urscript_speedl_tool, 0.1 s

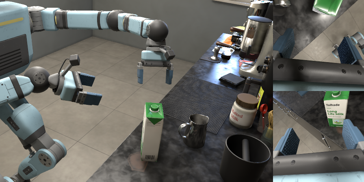R -105 439 760, 89 31 34, 33 10 -94, 94. L 100 445 868, 3 93 -36, -98 -4 -18, 94. Camera 1595, 4 49 87, 100 -8 0

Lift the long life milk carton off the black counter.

speedl(in_tool([0.008, -0.006, 0.055, 0.22, 0.50, -0.23]), a=5) # right
rq_move(0) # right
speedl(in_tool([0.078, 0.010, 0.058, -0.11, 0.11, 0.30]), a=5) # left
rq_move(0) # left
